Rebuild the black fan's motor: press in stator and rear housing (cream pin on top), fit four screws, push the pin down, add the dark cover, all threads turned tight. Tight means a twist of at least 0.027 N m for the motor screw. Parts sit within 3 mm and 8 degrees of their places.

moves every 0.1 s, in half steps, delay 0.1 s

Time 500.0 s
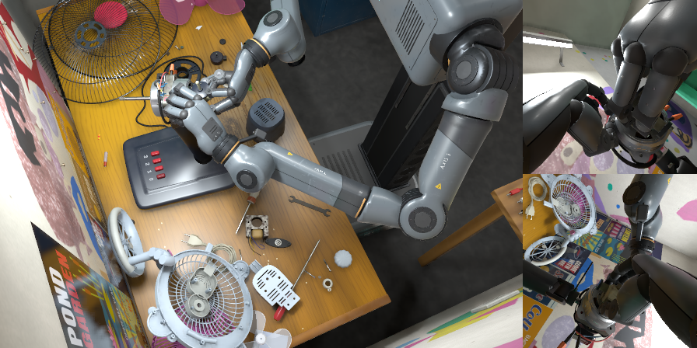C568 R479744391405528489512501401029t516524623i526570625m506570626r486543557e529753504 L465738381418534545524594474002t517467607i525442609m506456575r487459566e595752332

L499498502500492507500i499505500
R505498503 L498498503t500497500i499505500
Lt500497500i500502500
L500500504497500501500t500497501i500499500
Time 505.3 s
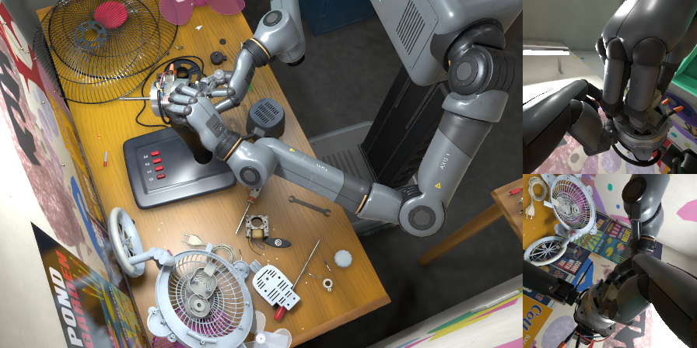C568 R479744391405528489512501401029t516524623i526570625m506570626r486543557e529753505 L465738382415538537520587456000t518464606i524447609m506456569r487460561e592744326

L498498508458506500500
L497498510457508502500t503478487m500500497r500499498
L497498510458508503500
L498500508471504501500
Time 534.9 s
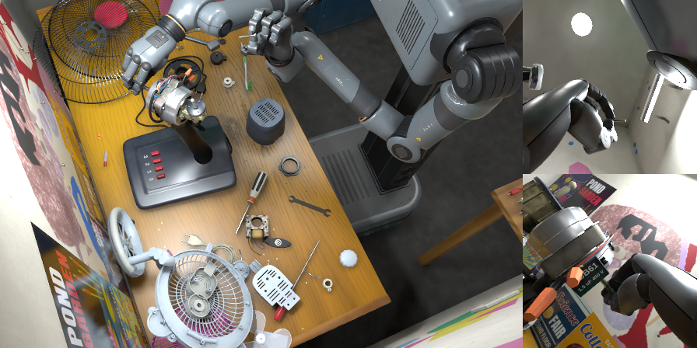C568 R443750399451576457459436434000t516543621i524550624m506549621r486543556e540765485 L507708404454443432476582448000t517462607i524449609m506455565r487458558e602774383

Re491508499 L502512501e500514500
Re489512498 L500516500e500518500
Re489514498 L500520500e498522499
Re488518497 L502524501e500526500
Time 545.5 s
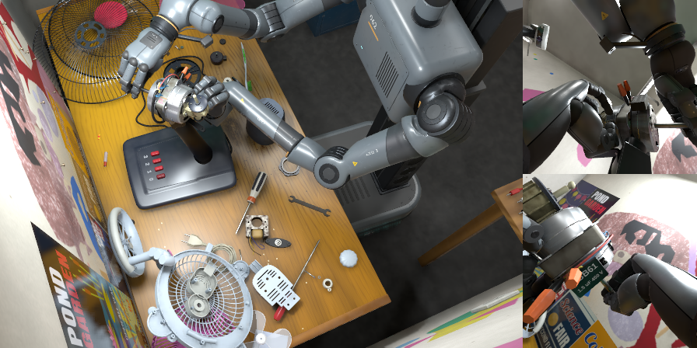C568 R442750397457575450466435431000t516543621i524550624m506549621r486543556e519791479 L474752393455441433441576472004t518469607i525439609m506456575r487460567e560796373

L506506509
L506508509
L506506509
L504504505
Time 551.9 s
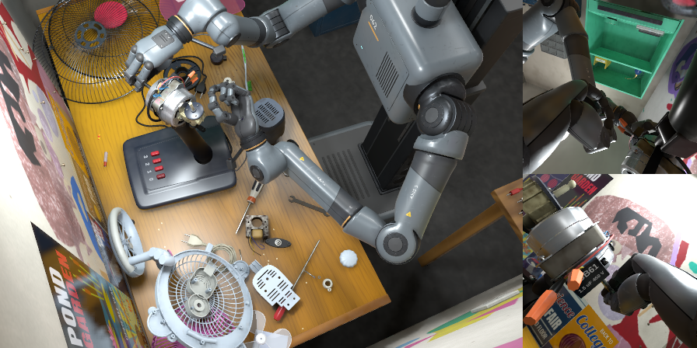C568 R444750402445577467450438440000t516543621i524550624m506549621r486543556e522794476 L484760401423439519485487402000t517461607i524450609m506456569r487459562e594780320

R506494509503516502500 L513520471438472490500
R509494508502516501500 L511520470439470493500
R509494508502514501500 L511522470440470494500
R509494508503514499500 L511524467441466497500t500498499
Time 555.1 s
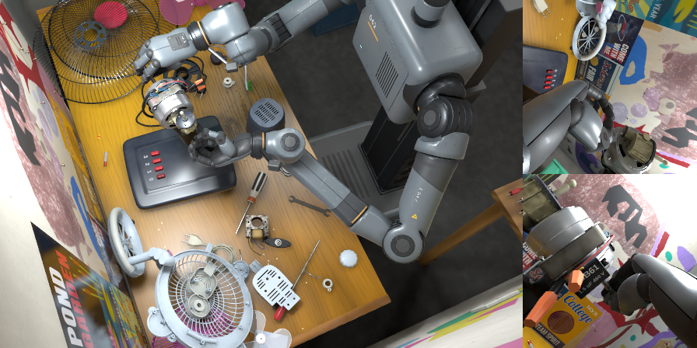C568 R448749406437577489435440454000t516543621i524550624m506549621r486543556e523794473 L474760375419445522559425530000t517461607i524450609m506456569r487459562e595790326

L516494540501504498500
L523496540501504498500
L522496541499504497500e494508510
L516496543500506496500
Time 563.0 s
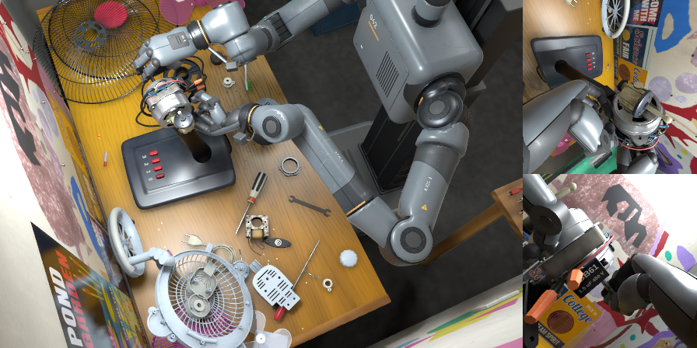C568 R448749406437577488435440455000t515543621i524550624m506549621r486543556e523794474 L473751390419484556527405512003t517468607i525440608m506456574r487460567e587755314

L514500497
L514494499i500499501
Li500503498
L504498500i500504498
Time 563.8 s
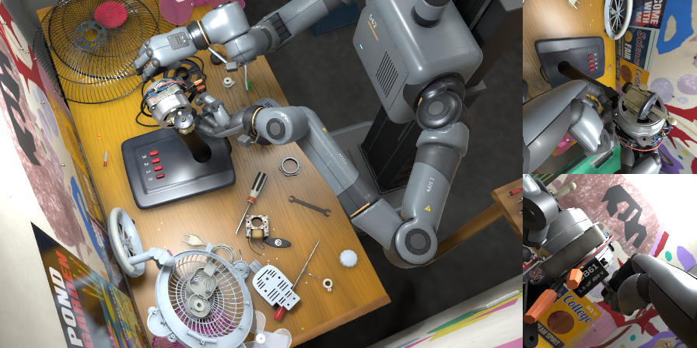C568 R448749406437577488435440454000t515543621i524550624m506549621r486543556e523794473 L475751390419484556527404511004t517468607i525439609m506456574r487460567e588755313

L497484505
L493492508
L492500505
L493500503
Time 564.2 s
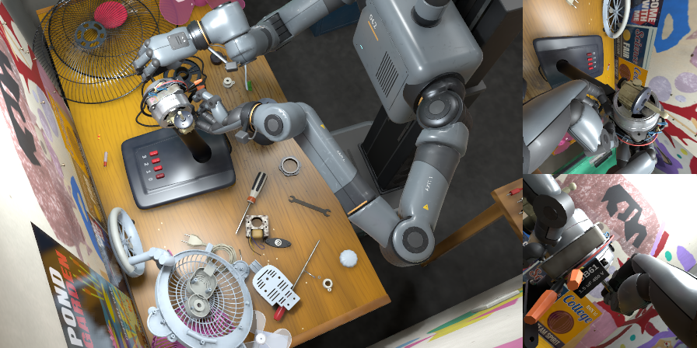C568 R448749406437577489435440455000t515543621i524550624m506549621r486543556e523794474 L474749391419484556527404512003t517468607i525440608m506456574r487460567e586754314

L495502501
L496504500
L496508500i500497502
L496510500
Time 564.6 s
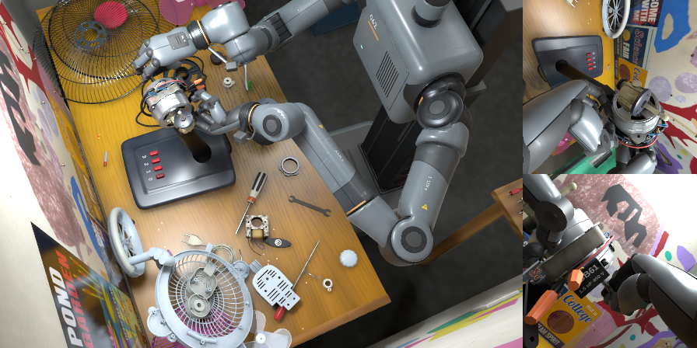C568 R448749406437577488435440455000t515543621i524550624m506549621r486543556e523794474 L473750390419484556527405512002t517468607i525442607m506456574r487460567e586754314

L496510500i500495503
L498510499i500494504
L502510497i501492505
L508508495i501492505
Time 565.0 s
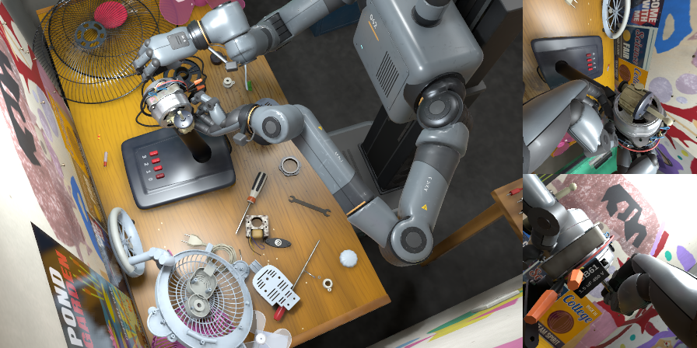C568 R448749406437577489435440455000t515543621i524550624m506549621r486543556e523794474 L473751390419484556527404512003t517468607i525440609m506456574r487460567e587755314

L513500498
L514496499i500497501
L512496500i500503498
hold
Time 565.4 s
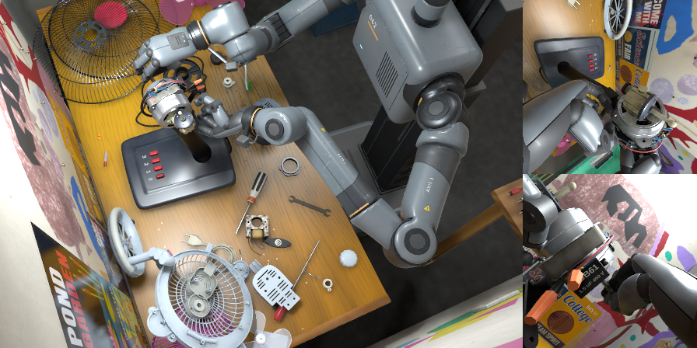C568 R448749406437577488435440454000t515543621i524550624m506549621r486543556e523794473 L475751389419484556527404512006t517468607i525436611m506456574r487460567e588755313

Li500503498
hold
L503496499
L502488501
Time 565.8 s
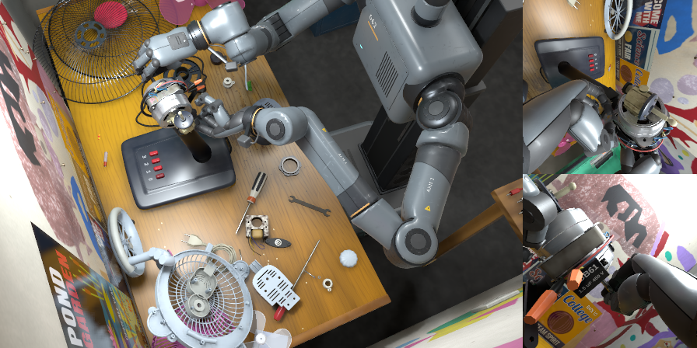C568 R448749406437577488435440454000t515543621i524550624m506549621r486543556e523794473 L475751389419484556527404511004t517468607i525439609m506456574r487460567e589755313

L501482503
L497484505
L493492508
L491498506
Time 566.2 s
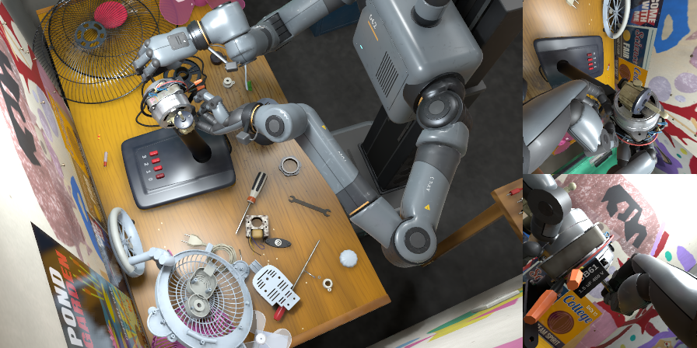C568 R448749406437577488435440454000t515543621i524550624m506549621r486543556e523794473 L474749390419484556527404512004t517468607i525439609m506456574r487460567e587753314

L493502503
L495504501
L496504500
L497506501i500497503
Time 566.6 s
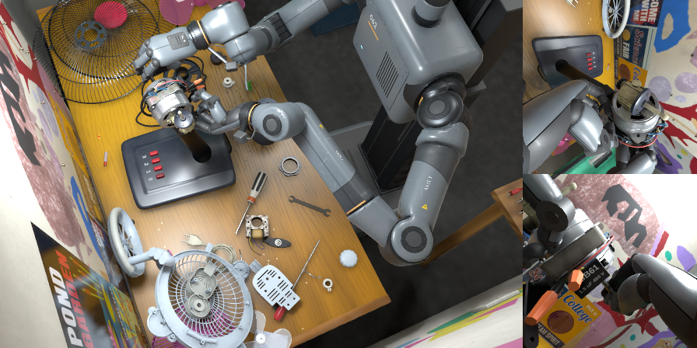C568 R448749406437577489435440455000t515543621i524550624m506549621r486543556e523794474 L473749391419484556527404512003t517468607i525442607m506456574r487460567e586754314

L497508498
L497510498i500496504
L497512498i500494504e499512502
L502512497i501492504e505510499
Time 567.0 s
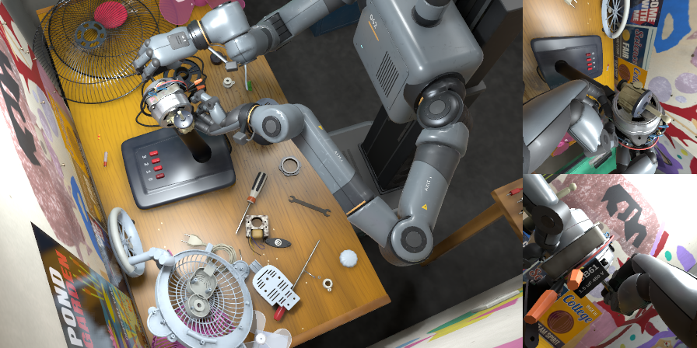C568 R448749406437577489435440455000t515543621i524550624m506549621r486543556e523794474 L473750390419483556528405512001t517468607i525445607m506456574r487460567e586755314

L509512494i501491505e511506497
L512504496i501492504
L514494499
Li500502498
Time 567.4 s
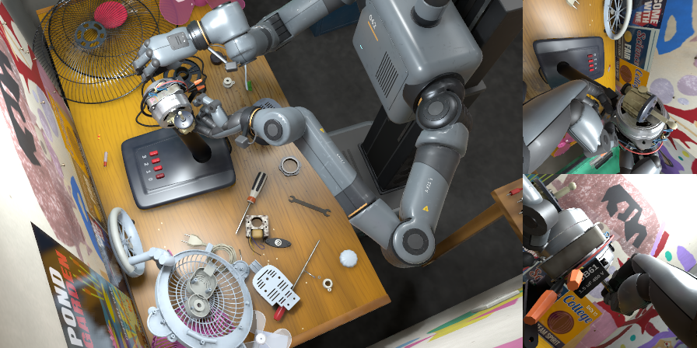C568 R448749406437577488435440454000t515543621i524550624m506549621r486543556e523794473 L475751389419484556527404512006t517468607i526435612m506456574r487460567e588755313

Li500504497
hold
hold
L503490499i500501500
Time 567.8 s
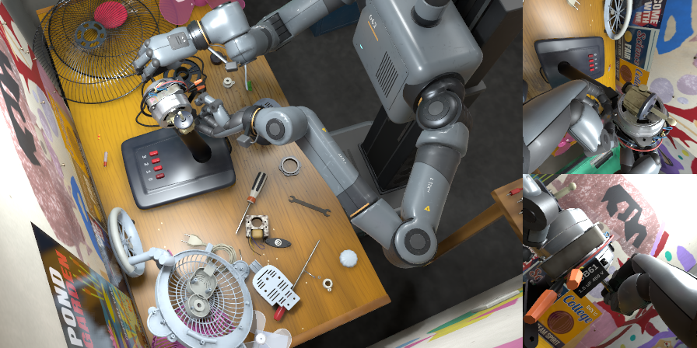C568 R448749406437577488435440454000t515543621i524550624m506549621r486543556e523794473 L475751389419484556527404512004t517468607i525439609m506456574r487460567e588755313

L504480500
L500482504
L495492509
L493502508
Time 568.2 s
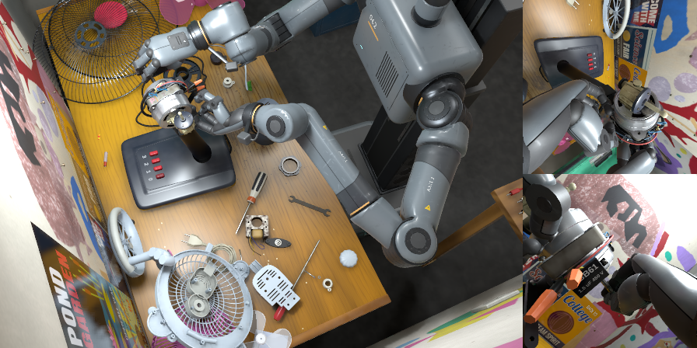C568 R448749406437577488435440454000t515543621i524550624m506549621r486543556e523794473 L474749390419484556527404512004t517468607i525439609m506456574r487460567e587754314

L493502503
L496504500
L497504498i500498501
L497508498i500497502
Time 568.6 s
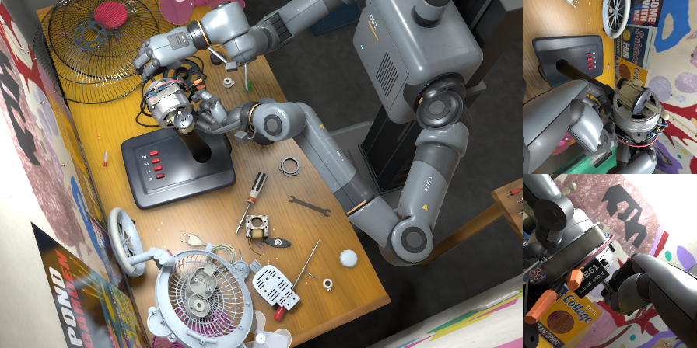C568 R448749406437577489435440455000t515543621i524550624m506549621r486543556e523794474 L473749390419484556527404512003t517468607i525441608m506456574r487460567e586755314

L498510499
L498510499
L497512498i500495503
L502508497
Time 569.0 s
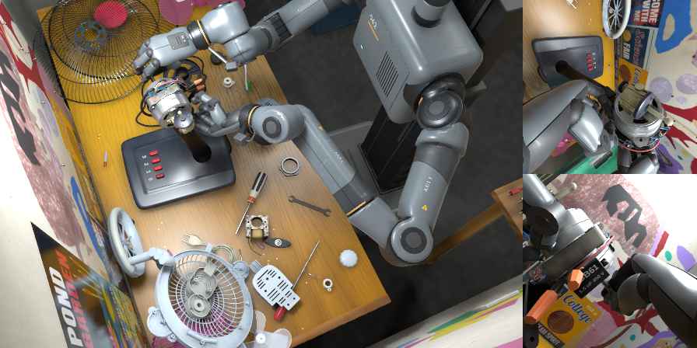C568 R448749406437577489435440455000t515543621i524550624m506549621r486543556e523794474 L473751390419484556527405512003t517468607i525441608m506456574r487460567e586755314

L510504495i500496503
L514498497i500497502
L515494498i500501499
hold
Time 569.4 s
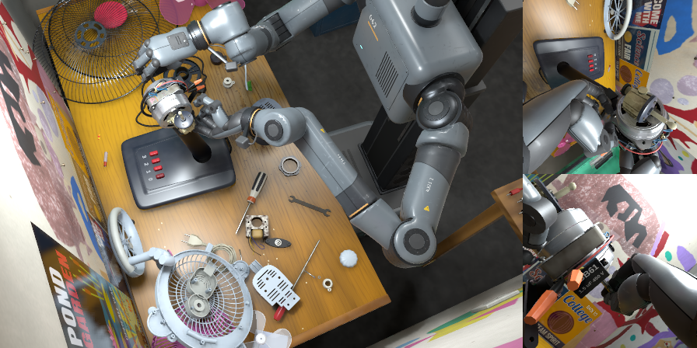C568 R448749406437577488435440454000t515543621i524550624m506549621r486543556e523794473 L475752389419484556527404512005t517468607i525437610m506456574r487460567e589755313

hold
Li500501499
hold
L503496499
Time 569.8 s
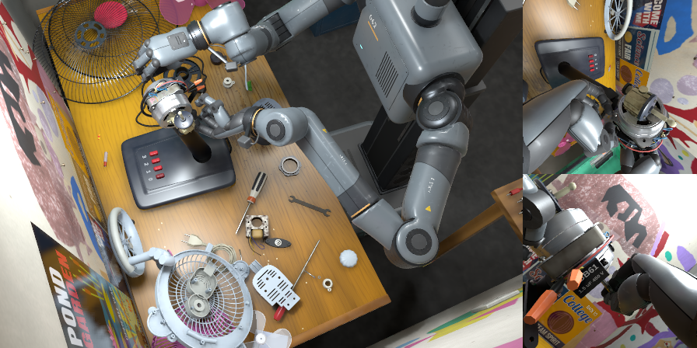C568 R448749406437577488435440454000t515543621i524550624m506549621r486543556e523794473 L475751389419484556527404512004t517468607i525439609m506456574r487460567e589755313

L502488501
L502480504
L499484506
L495492509
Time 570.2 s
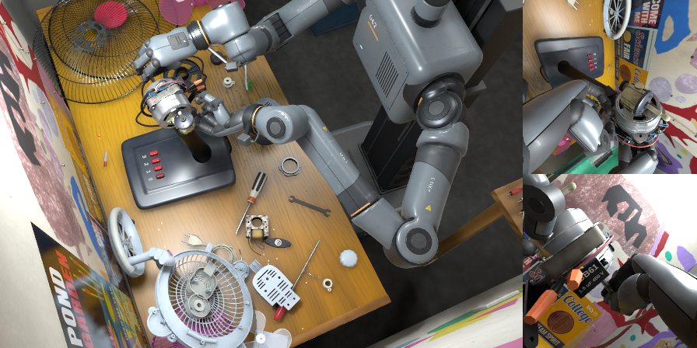C568 R448749406437577488435440454000t515543621i524550624m506549621r486543556e523794473 L475749390419484556527405511004t517468607i525439609m506456574r487460567e588754313

L493500508
L493502503
L497504501i500500501
L498504499
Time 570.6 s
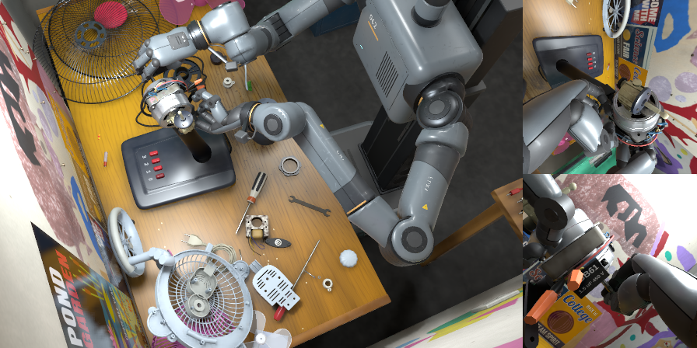C568 R448749406437577489435440455000t515543621i524550624m506549621r486543556e523794474 L473749391419484556527404512003t517468607i525441608m506456574r487460567e586754314

L498508499i500498502
L498510499i500497502
L497510498
L497512498i500495503
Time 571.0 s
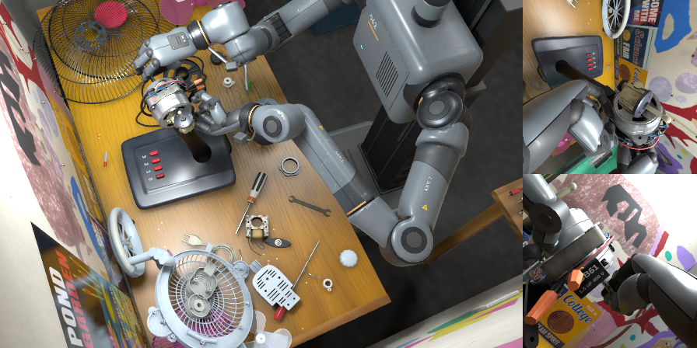C568 R448749406437577488435440455000t515543621i524550624m506549621r486543556e523794474 L473751390419484556527405512003t517468607i525442608m506456574r487460567e586755314

L502508497
L510504495i500495503
L514498497
L515494498i500500499
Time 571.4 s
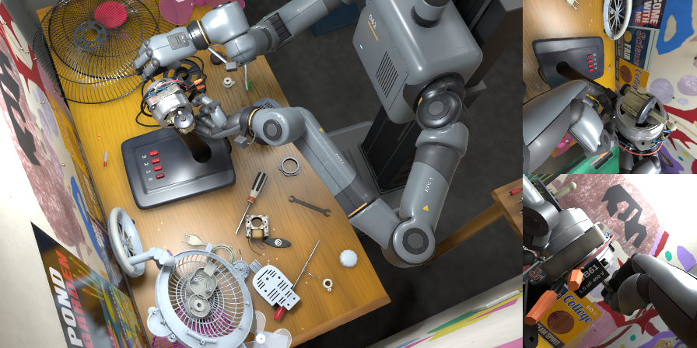C568 R448749406437577488435440454000t515543621i524550624m506549621r486543556e523794473 L474752389419484556527404512005t517468607i525437611m506456574r487460567e588755313

Li500502498
hold
L502498501i500502499
Li500501500
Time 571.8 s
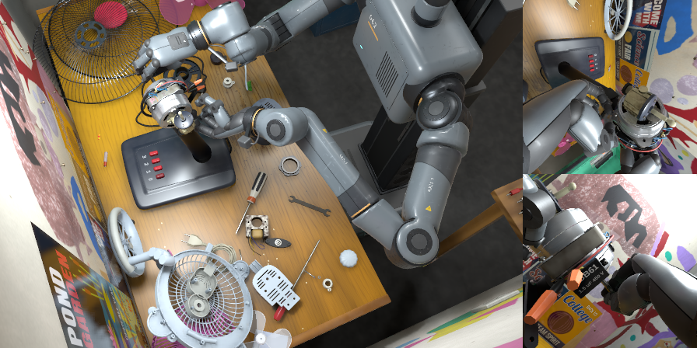C568 R448749406437577488435440454000t515543621i524550624m506549621r486543556e523794473 L475751389419484556527404511004t517468607i525439609m506456574r487460567e589755313

hold
L502490501
L500480504
L496482507
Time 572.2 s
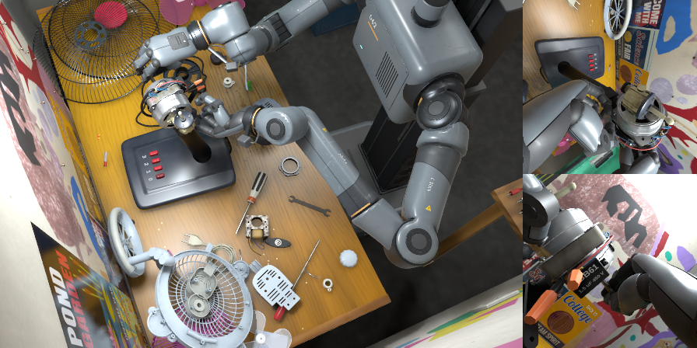C568 R448749406437577488435440454000t515543621i524550624m506549621r486543556e523794473 L475749390419484556527404511004t517468607i525439609m506456574r487460567e588754313

L492492509
L491500506
L495502504
L496504500
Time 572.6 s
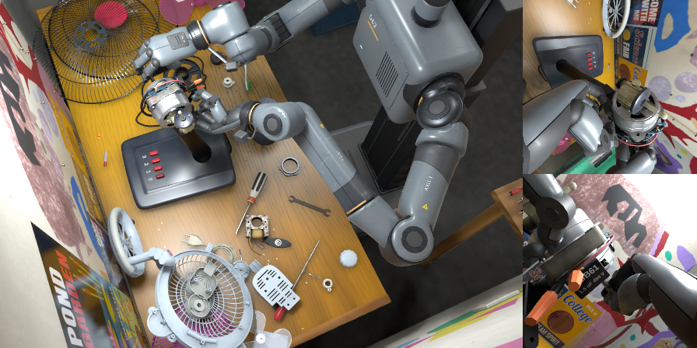C568 R448749406437577489435440455000t515543621i524550624m506549621r486543556e523794474 L473749391419484556527404512003t517468607i525441608m506456574r487460567e586754314

L496504500
Li500497502
Li500496503
Li500495503
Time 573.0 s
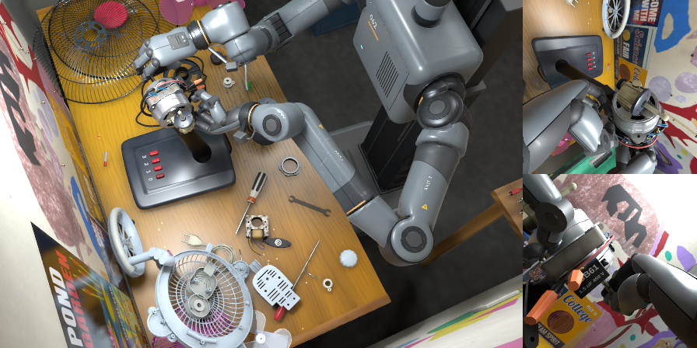C568 R448749406437577489435440455000t515543621i524550624m506549621r486543556e523794474 L473749390419484556527404512002t517468607i525442607m506456574r487460567e586754314

Li500495504
L497502501i500494504
L497506501
L496508500i500493504
L496510500
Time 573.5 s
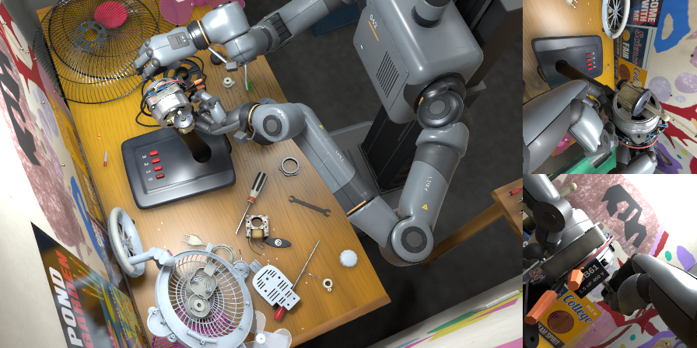C568 R448749406437577489435440455000t515543621i524550624m506549621r486543556e523794474 L473750390419484556528405512002t517468607i525442608m506456574r487460567e586754314

L497512498i501492504
L500514496i501491505
L506514494i501490505
L511502497i501492503
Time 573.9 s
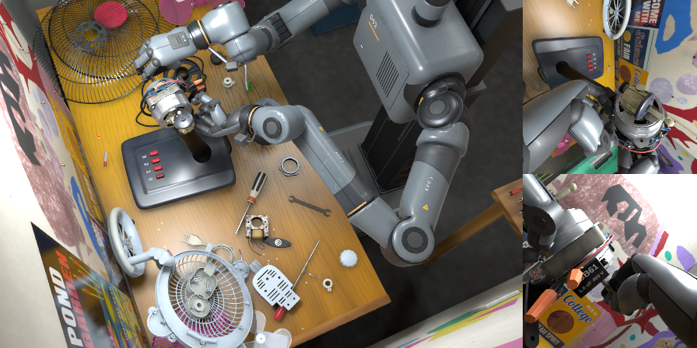C568 R448749406437577488435440455000t515543621i524550624m506549621r486543556e523794474 L473752390419484556527404512005t517468607i525436611m506456574r487460567e587755314

L514494499i500498501
Li500504498
Li499506497
hold
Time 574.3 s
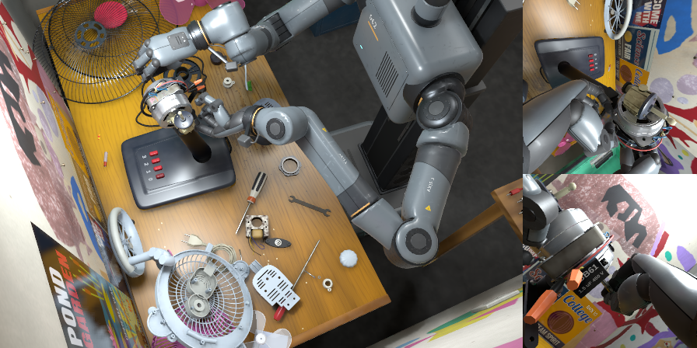C568 R448749406437577488435440454000t515543621i524550624m506549621r486543556e523794473 L475751390419484556527404511005t517468607i525437610m506456574r487460567e588754313

hold
L502490501
L501482503i500501500e495500501
L499486506
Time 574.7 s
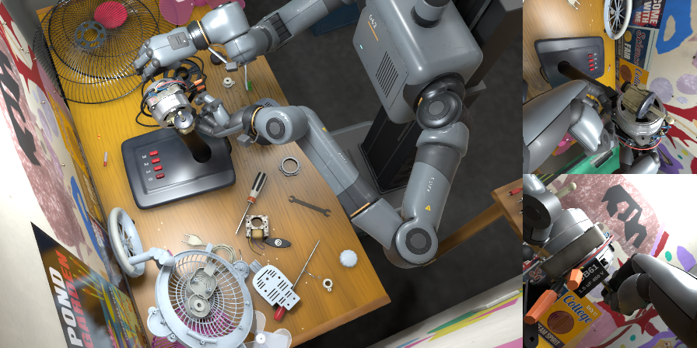C568 R448749406437577488435440454000t515543621i524550624m506549621r486543556e523794473 L475749390419484556527404511004t517468607i525439609m506456574r487460567e588754313

L495496509
L493500508
L495502504
L496502502
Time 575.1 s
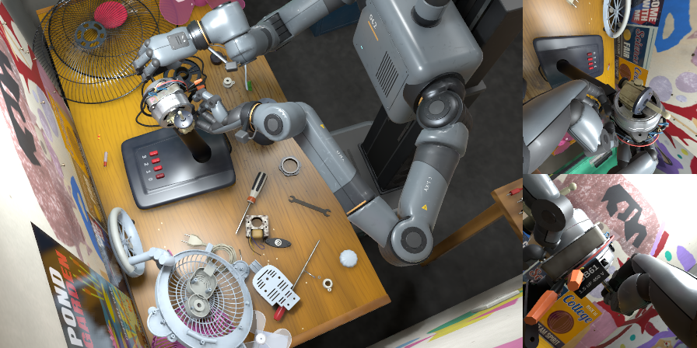C568 R448749406437577489435440455000t515543621i524550624m506549621r486543556e523794474 L474749391419484556527404512003t517468607i525441608m506456574r487460567e586755314

L496504500i500498501
L496506500
L497510498i500496502
L497510498i500495503
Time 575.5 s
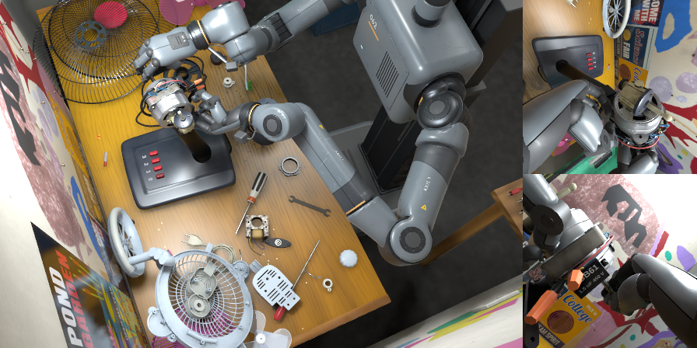C568 R448749406437577489435440455000t515543621i524550624m506549621r486543556e523794474 L473750391419484556527405512002t517468607i525443607m506456574r487460567e586755314

L497510498
L502504497i500495504
L506502494i500495503
L510496495i500496502
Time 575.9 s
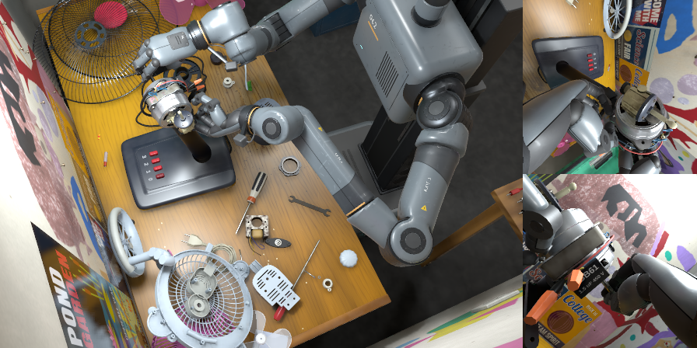C568 R448749406437577488435440455000t515543621i524550624m506549621r486543556e523794474 L473752390419484556527404512004t517468607i525438610m506456574r487460567e587756314

L513494498i500498501
L512496500i500502499
Li500503498
hold
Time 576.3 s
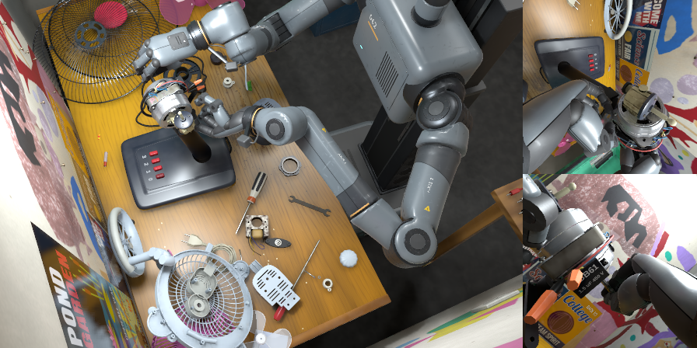C568 R448749406437577488435440454000t515543621i524550624m506549621r486543556e523794473 L475751390419484556527404512005t517468607i525438610m506456574r487460567e588755313

hold
L502488501
L501482503
L499486506
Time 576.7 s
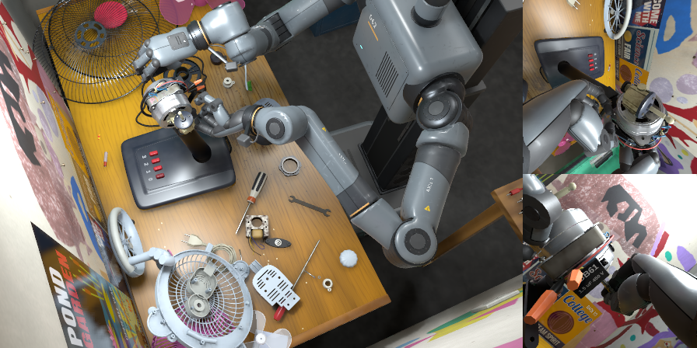C568 R448749406437577488435440454000t515543621i524550624m506549621r486543556e523794473 L475750390419484556527404511004t517468607i525439609m506456574r487460567e588754313

L497494510
L496500507
L495504504
L496504502i500500501
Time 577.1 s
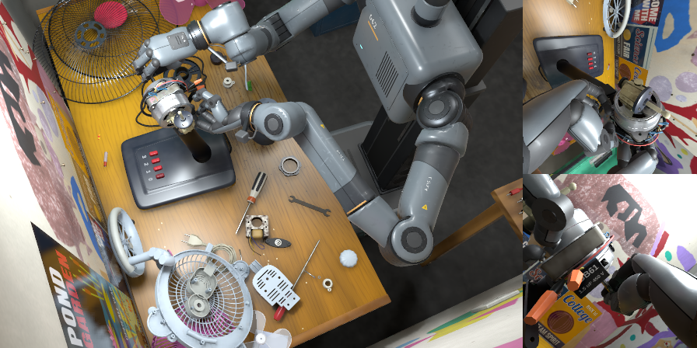C568 R448749406437577489435440455000t515543621i524550624m506549621r486543556e523794474 L474749391419484556527404512003t517468607i525440608m506456574r487460567e586755314

L497506501
L497508498i500498502
L497508498i500496503
L498508499
